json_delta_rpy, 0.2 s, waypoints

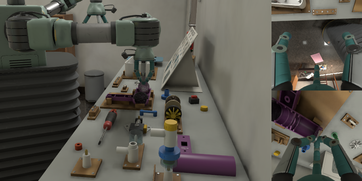R 499 -90 73, -1 -4 -100, 45 89 -4, 0, tips 0 -12 146, 5 4 145, -5 4 146. L 382 244 244, 0 0 -100, 0 -100 0, 142, tips 0 82 147, 71 -41 147, -71 -41 147. Base. Camera 47 -1136 396, 35 88 -31, 93 -37 1

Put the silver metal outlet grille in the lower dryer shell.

{"right": {"position": {"x": 0.7, "y": -0.2, "z": -6.4}, "rotation": {"roll": 0.0, "pitch": -0.1, "yaw": -0.5}, "grip": 0.05, "thumb": {"thumb_x": 0.0, "thumb_y": 16.3, "thumb_z": -8.6}, "index": {"index_x": -18.1, "index_y": -11.1, "index_z": -13.1}, "middle": {"middle_x": 17.2, "middle_y": -11.3, "middle_z": -12.8}}, "left": {"position": {"x": 0.1, "y": 0.0, "z": -0.1}, "rotation": {"roll": 0.0, "pitch": -0.1, "yaw": 0.0}}, "base": {"forward": 0.0, "left": -0.4, "turn_left": 0.0}}
